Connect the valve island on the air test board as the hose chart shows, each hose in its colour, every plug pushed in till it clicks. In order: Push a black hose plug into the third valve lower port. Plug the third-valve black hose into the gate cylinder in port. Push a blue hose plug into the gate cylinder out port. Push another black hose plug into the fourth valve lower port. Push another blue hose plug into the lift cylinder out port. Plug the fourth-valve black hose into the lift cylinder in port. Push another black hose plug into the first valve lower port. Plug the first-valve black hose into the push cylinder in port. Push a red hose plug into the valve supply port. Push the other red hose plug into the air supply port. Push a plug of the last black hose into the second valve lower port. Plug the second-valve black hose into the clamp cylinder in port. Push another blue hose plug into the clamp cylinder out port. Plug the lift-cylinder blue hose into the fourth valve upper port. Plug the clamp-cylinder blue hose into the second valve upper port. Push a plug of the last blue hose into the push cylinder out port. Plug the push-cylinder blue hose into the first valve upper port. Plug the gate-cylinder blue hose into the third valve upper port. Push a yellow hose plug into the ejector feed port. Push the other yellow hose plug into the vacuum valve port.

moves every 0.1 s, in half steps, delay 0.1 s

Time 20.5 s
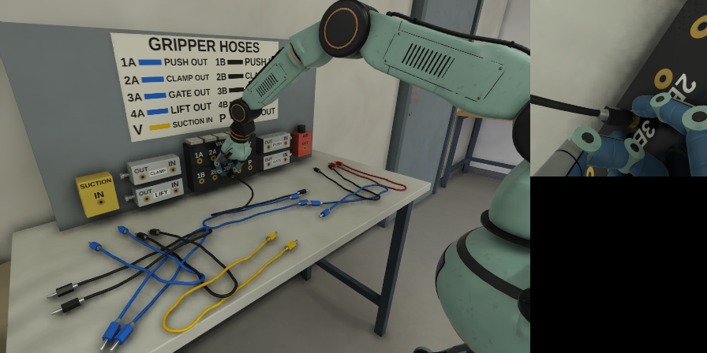C522 R470586475474591532442459570034t500528601i521511646m479511646e542484407

Rt500500501m501500500
Ri499500500m501500500
R501500497
R510502491503500501500
R517502482506500504500
R520502477506500504500
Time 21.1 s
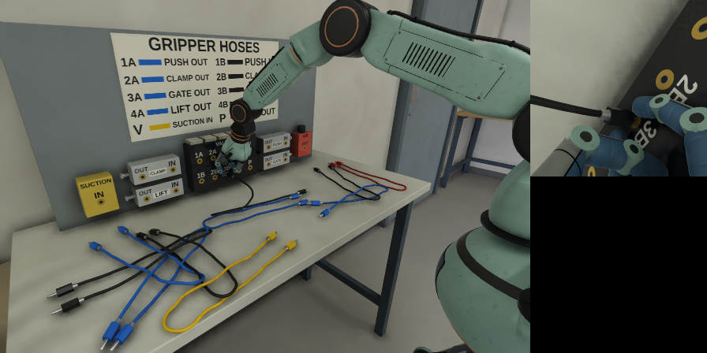C522 R470587474474591533442458570033t500528602i520511646m480511647e543483406

R518502477503500503500
R511504488
R505502496
hold
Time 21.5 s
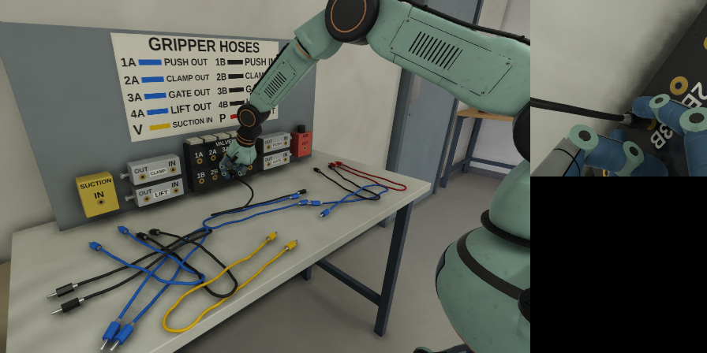C522 R474587470471589535443454568033t500528602i520511646m480511647e544477404

hold
Ri491495500m508495500
Ri490494501m510494500
Ri490494500m511494499
Ri491495498m509495498
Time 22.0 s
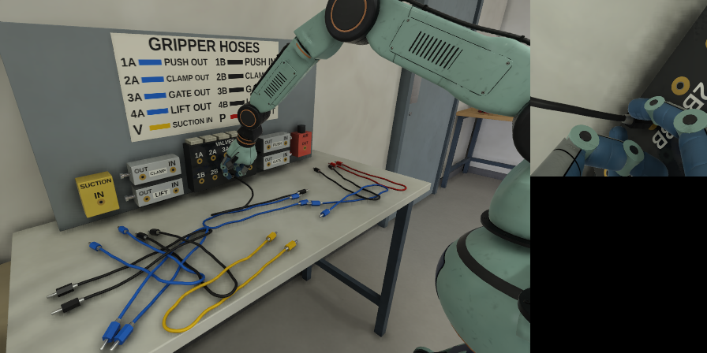C522 R474587470471589535443454569025t500528602i514508647m485508647e544477404

hold
Ri492496497m509496497
Ri489495496m513494496
Ri486493494m515494494
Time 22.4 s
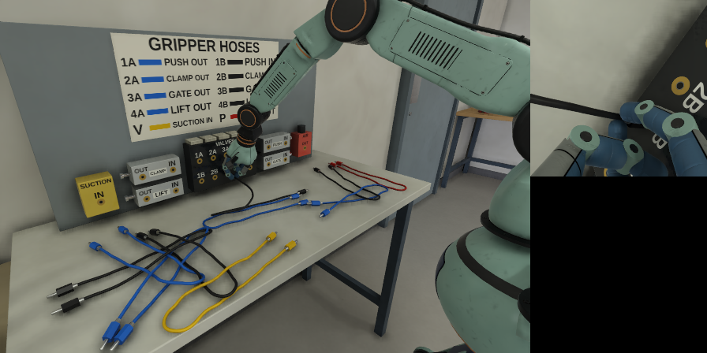C522 R474587470471589535443454569017t500528602i509505647m490505647e544477404

Ri482493491m518494491
Rt500500499i479494488m519494488
Ri479496488m519497489
hold
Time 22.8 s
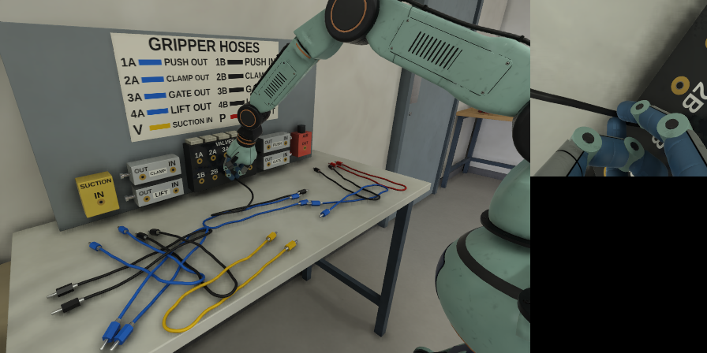C522 R474587470471589535443454569014t500528602i508502648m492502648e544477404

R500500500
R497500503
R494500506
R490498509
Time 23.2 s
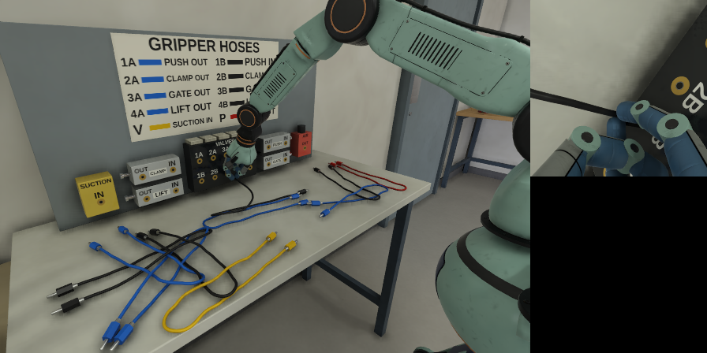C522 R474587471471589535443455569014t500528601i508502647m492502647e544478404

R487496513
R486496515t500500501i495506497m505506497
R485494518i493511497m508511496
R485494520t500500499i492515497m510514496
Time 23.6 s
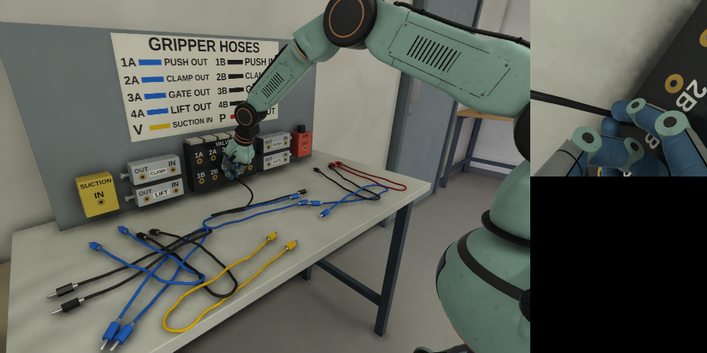C522 R472587472472589535443455569015t500528602i508497645m491497645e543480405

R487496519i492515498
R485500520i492515500m511513499
R485502518503500503500i492515503m512513501
R485500513
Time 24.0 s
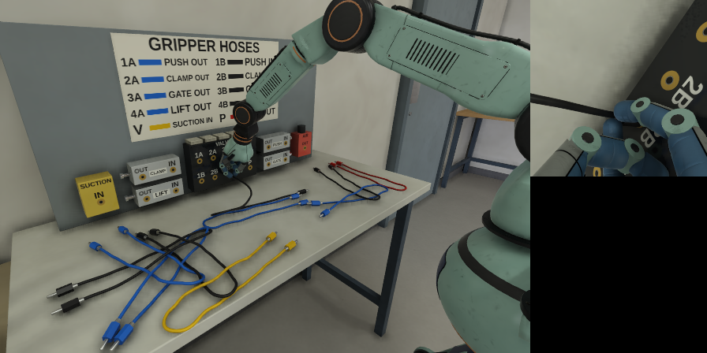C522 R471587474472590534443456569015t500528601i510498643m492498643e543481406

R483498512
R483496514
hold
R486496515
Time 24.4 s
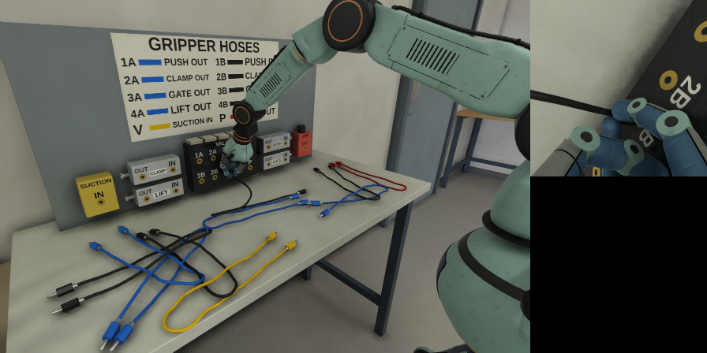C522 R471586474472590535443456569015t500528601i509497645m492497645e543481406

hold
hold
hold
R495500504
R504504494
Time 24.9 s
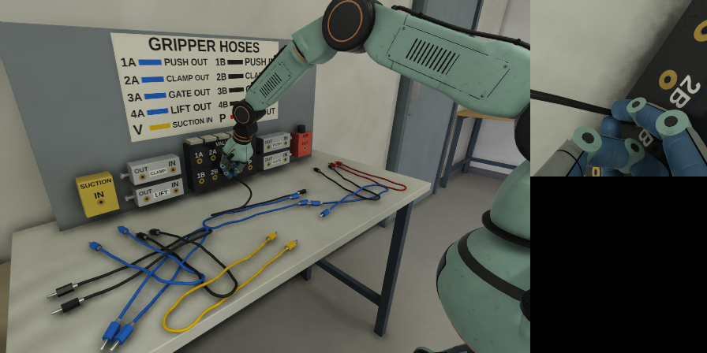C522 R471586474472590535443456569015t500528601i509497645m492497645e543481406

R509506489
R508506487
R504504492t500500502i494496496m504496496
Ri491488492m506489493
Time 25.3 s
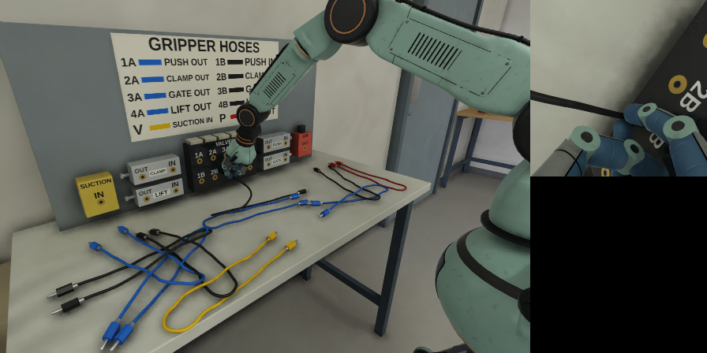C522 R474587471471589536443454569020t500528601i509511648m492510648e544478405

Ri490484490m507484491
Rm510484489
Rt500500499i491490492m513486489
Rt500500498m507497497
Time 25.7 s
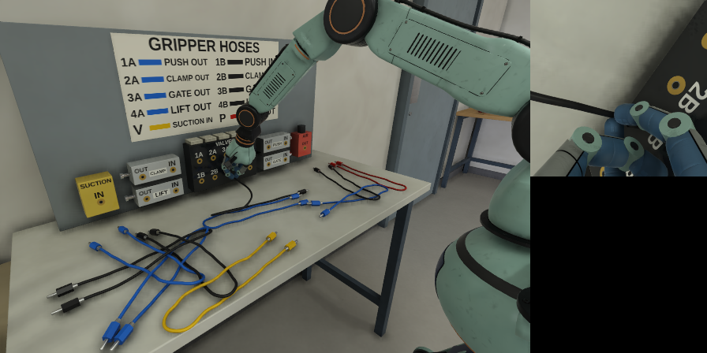C522 R473587471471589536444454568012t500528603i506500644m493498643e544478405

Rt500500499m503504501
R503502497i496498498m500506503
Rt500500501i510508502m491511502
Rt500500501i511509502
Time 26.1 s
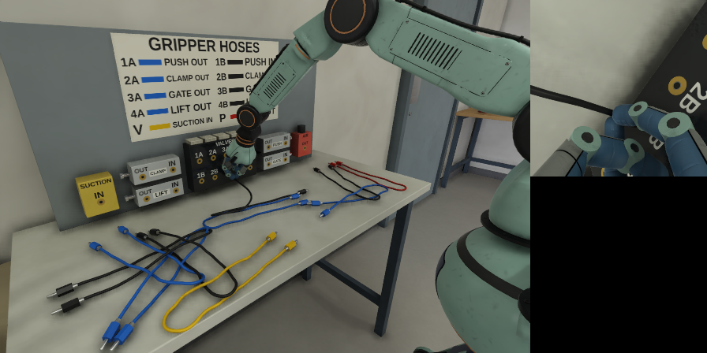C522 R473587471471589536443454568011t500528601i506500644m493500645e544478404

Ri512509502m490509501
Ri508507502m492506501
Rm494503501
hold
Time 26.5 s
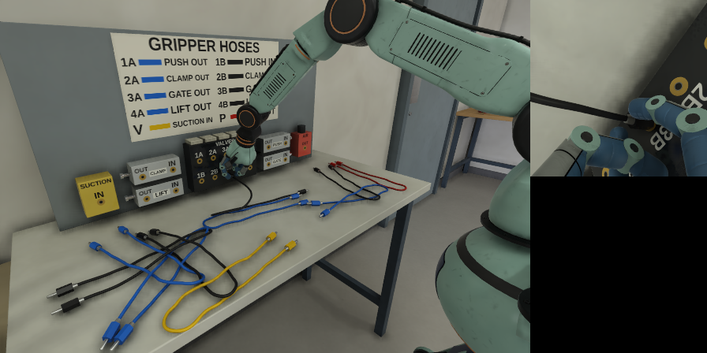C522 R473587471471589536443454568030t500528602i518510646m483510646e544478404

Rt500500499
hold
hold
R525482487496508501500
R550466473492522501500
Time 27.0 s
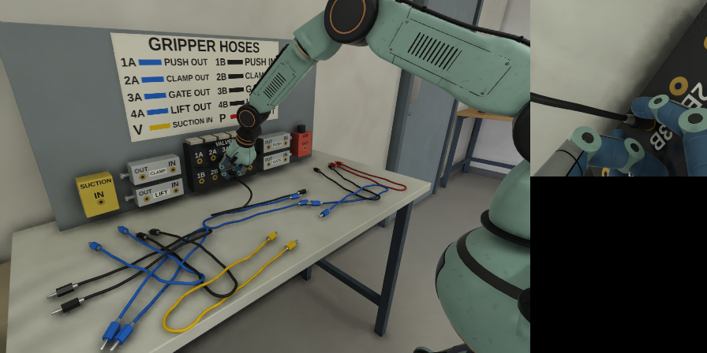C522 R474587470471589535444454569033t500528601i519511646m480511646e544478404

R565464473485546499500t500500501
R571474479479568499500
R568482488479578499500
R566488495482582497500
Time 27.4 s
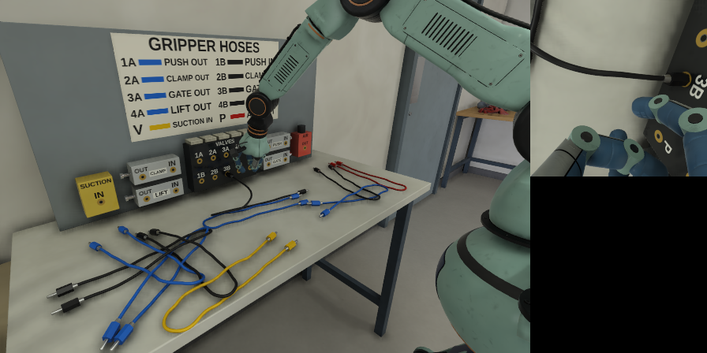C522 R489580465484593533476464590033t500528602i519511646m480511646e549467401

R563494498486582496500
R561498501490584495500
R563500505494584494500
R563502507498584492500
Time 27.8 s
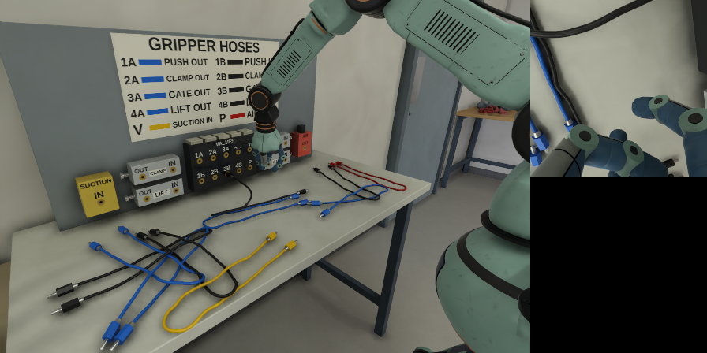C522 R503579464505596527534473590033t500528602i519511646m480511646e551466401

R567502505503582491500
R571504506505578490500
R573512505505558490500
R566516504504534492500
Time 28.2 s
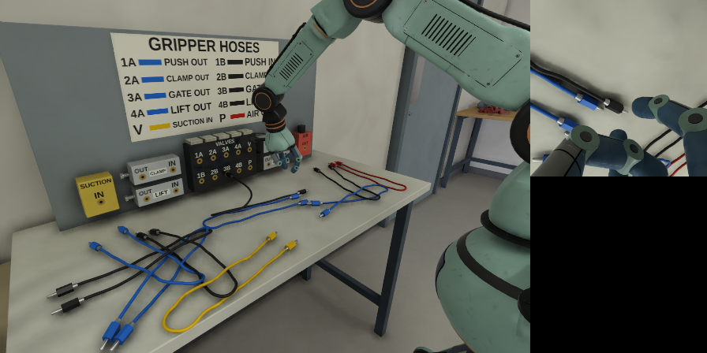C522 R519580465525595520577468555033t500528602i519511646m480511646e552467404

R540510501501516496500
hold
R500502500
hold
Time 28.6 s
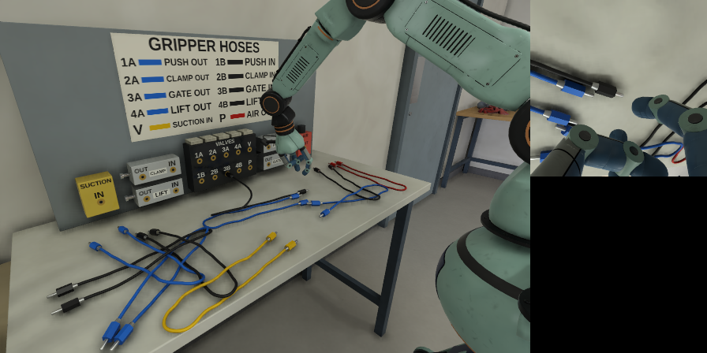C522 R526582465529594517582466546033t500528602i519511646m480511646e554467406

hold
hold
R502528493502500499500
R504556486501500497500
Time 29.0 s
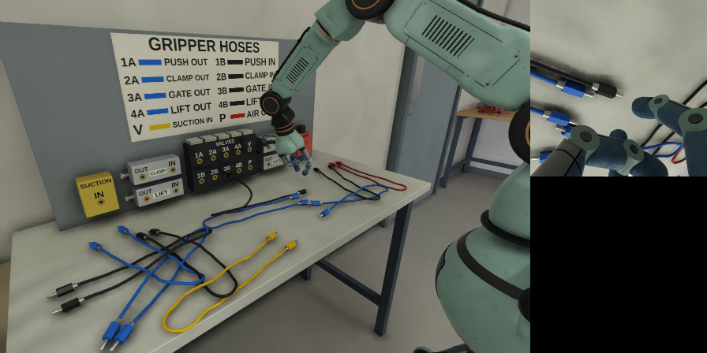C522 R526582465529594518582466546033t500528602i519511646m480511646e554468406

R504566486
R503562489
R502550493502500499500
R501534497
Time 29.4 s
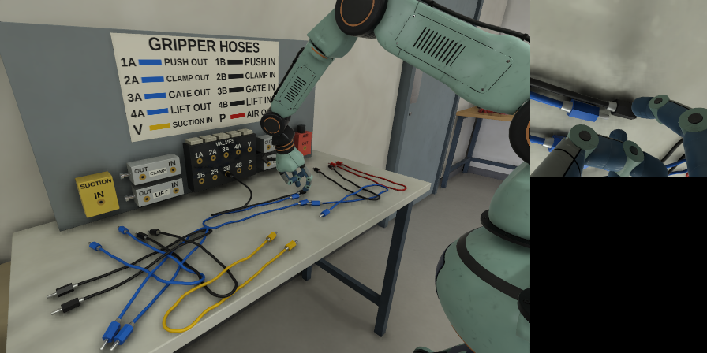C522 R527596462531593518581464546033t500528602i519511646m480511646e550474408

R500518500
hold
R502500499
hold
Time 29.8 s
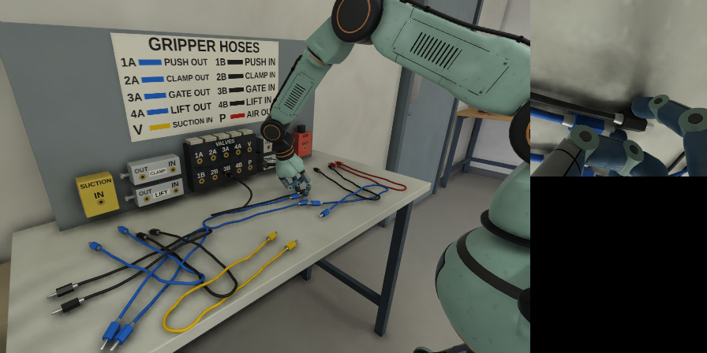C522 R527599462531593518581464546033t500528602i519511646m480511646e549477409

hold
R503502501
R504502501
R504502499
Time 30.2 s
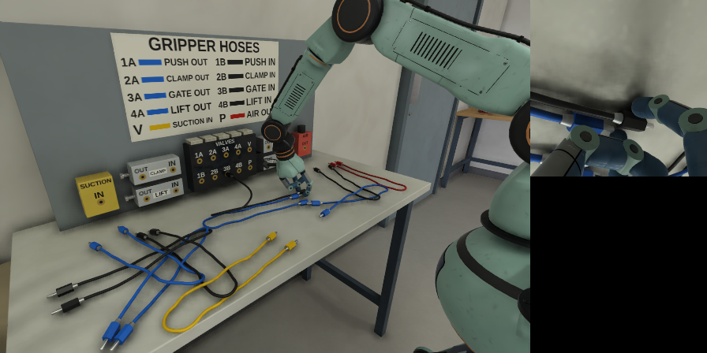C522 R528600462531593518581464546033t500528602i519511646m480511646e549477409

Rm500501500
Rm499501501
hold
Ri491495500
Ri481489490
Ri481488489m511493499
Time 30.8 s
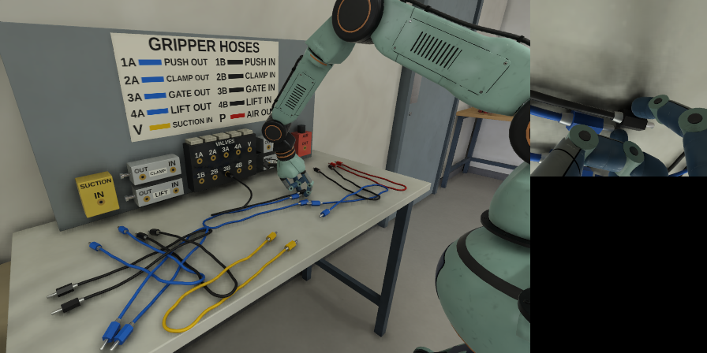C522 R528600462531593518581464546032t500528602i518511647m481511647e549477409

Ri498498499m511493495
Ri488494493m513492497
Ri481493485m519488489
Ri480494485m519488488
